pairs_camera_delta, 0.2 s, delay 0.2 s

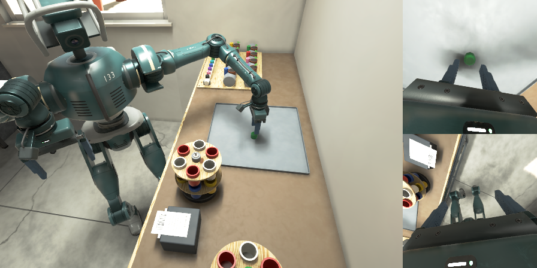R -349 79 593, 6 72 69, -88 36 -30, 110. L 247 -30 1041, 6 72 69, -4 -69 72, 48. Base. Camera 777, -6 -72 -69

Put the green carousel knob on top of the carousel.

L: position x=+0 y=+4 z=+3 rotation rx=+0.0 ry=+0.1 rz=+0.0 | base forward=+0 left=+0 turn_left=+0.0
